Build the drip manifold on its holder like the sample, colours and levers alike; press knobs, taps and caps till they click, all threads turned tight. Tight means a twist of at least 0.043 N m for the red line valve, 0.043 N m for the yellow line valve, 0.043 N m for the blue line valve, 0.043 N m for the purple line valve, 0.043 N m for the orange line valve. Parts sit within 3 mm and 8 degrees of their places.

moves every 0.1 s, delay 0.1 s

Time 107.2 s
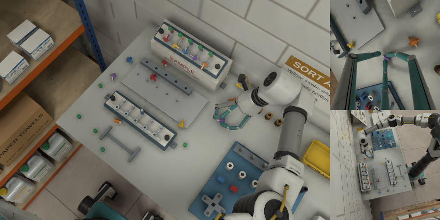C567 R554746344462592501591538486021t500479700i511506699m486509700e555666258

Ri505503500m495502500
hold
Ri505504501
hold
hold
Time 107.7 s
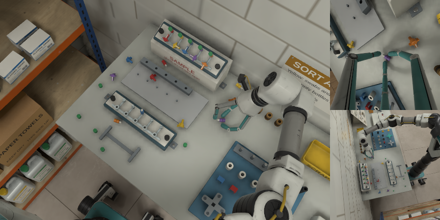C567 R554746344462592501591538486029t500479700i517510699m481511699e555666258

R498489499500499495500i501501500m501499500
R496481499500499490500
R493479500499498480500
R490484500499498471500
R488491500498497465500
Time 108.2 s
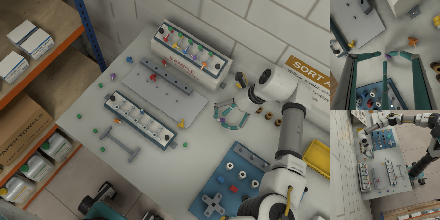C567 R554742344475597500596525488029t500479700i518511699m482510699e558661255

R487495500498497463500
R487497500498497462500
R487499500498497462500
R488500500497497462500
R488501501497497462500
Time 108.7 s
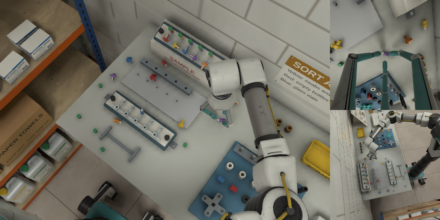C567 R553741343527596498596473492029t500479700i518511699m482510699e556654262

R489502501496498462500
R490502501497498463500
R493501500498498473500e478501533
R495499500499499485500
hold
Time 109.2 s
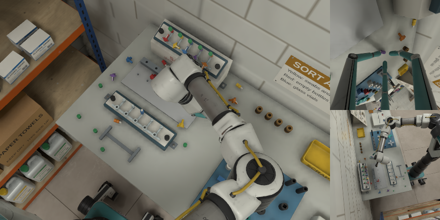C567 R552740344569572497572431497029t500479700i518511699m482510699e547654277

hold
hold
hold
hold
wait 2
Rt500508498
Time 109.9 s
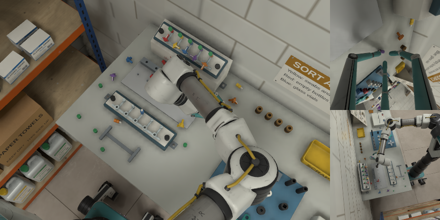C567 R552740344571571497571429497029t500479700i518511699m482510699e547654277

hold
Rt500508497
Rt500508497
Rt500508497
Rt500508497
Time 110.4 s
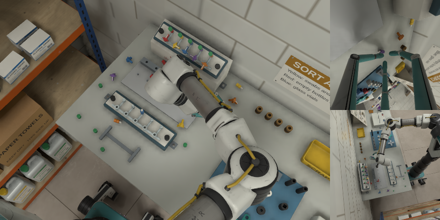C567 R552740344571571497571429497020t500493695i518511699m482510699e547654277

Rt500508497
Rt500508497
Rt500507497
Rt500506498
Rt500505498
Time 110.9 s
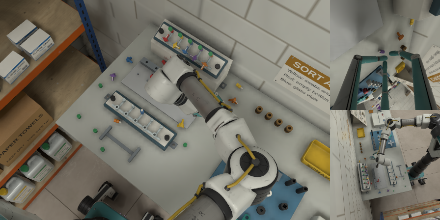C567 R552740344571571497571429497018t500504691i518511699m482510699e547654277

Rt500505499
Rt500505499
Rt500505499
Rt500505498
Rt500505498
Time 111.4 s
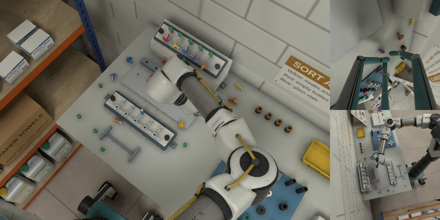C567 R552740344571571497571429497024t500512689i518511699m482510699e547654277

Rt500505498
Rt500505498
Rt500505498
R499503500
R499512500t500503499
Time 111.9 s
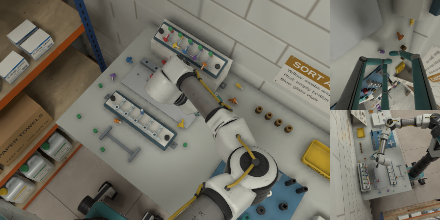C567 R552740344571571497571429497029t500520686i518511699m482510699e547654277

R499519500t500501500
R499522500
R499518500
R499511499
hold
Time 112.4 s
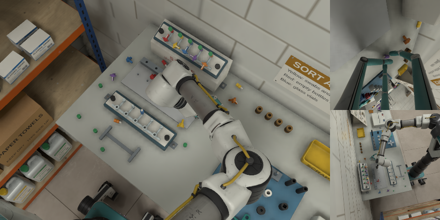C567 R552748344571571497571429497030t500521686i518511699m482510699e545658278

R499500500
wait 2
Ri497498501m503499501
hold
Ri497498501m503498501
Ri495497500m504497500
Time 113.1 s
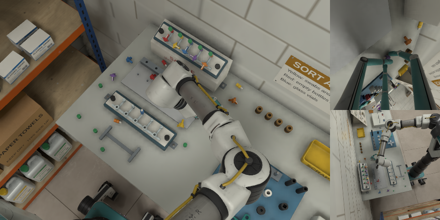C567 R552748344571571497571429497025t500521686i515509700m485509700e545658278

Ri495497500m505497500
Ri495497499m505497499
Ri494497499m506497499
Ri493496498m507496498
Ri493495498
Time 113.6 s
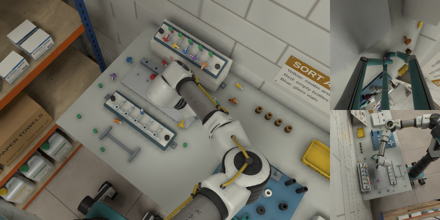C567 R552748344571571497571429497019t500521686i511507700m489507700e545658278

Rm507496498
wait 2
R492487499499499505500
R484475499497498511500
R470469498495496521500
R458472497493494531500
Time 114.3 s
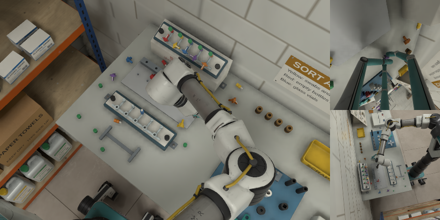C567 R546742343560580496580440501017t500521686i511503700m489504700e547654276

R450476497492493538500
R447478497492492541500
R446480497493491542500
R445481498495491543500
R446482498497491543500
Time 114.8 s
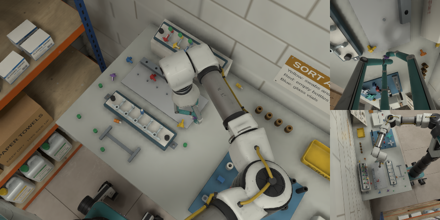C567 R521736341508599490598494516017t500521686i511503700m489504700e552654269

R446483498498491543500
R446484497499491543500
R447487497500491542500
R453495497501493537500
R462503498502495530500
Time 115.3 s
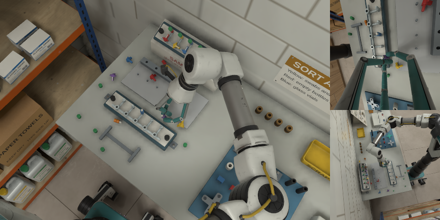C567 R498730340458590485585545527017t500521686i511503700m489504700e552665264

R475505499501497520500
hold
R494501500
hold
hold
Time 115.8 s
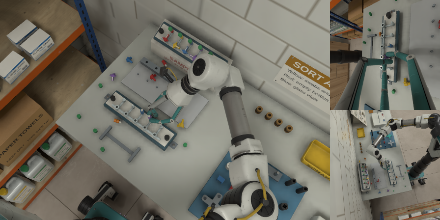C567 R491731339443581485575559529017t500521686i511503700m489504700e550671263

hold
R499499499
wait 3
R498501500498500497500
R498502501495501494500
R497503502493501491500
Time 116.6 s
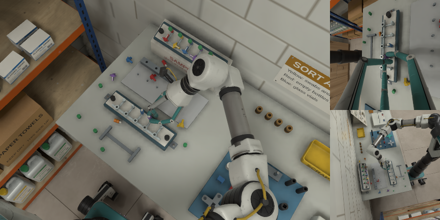C567 R492732339445582483577557528017t500521686i511503700m489504700e550671264

R498504502492501491500
R498504501494501493500
R499503500
R499501501
R500501501
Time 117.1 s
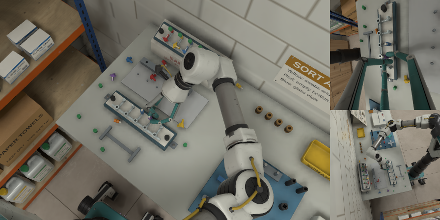C567 R492734340452585478582552523017t500521686i511503700m489504700e548669269

R501500501
R501500501500500501500
R502501501498500505500
R502502501495500510500
R503503501493500514500
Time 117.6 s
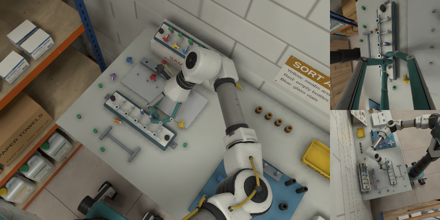C567 R493734340448582476580557522017t500521686i511503700m490504700e546670270

R503503502492500515500
R501502501
R500501500497500506500
hold
hold
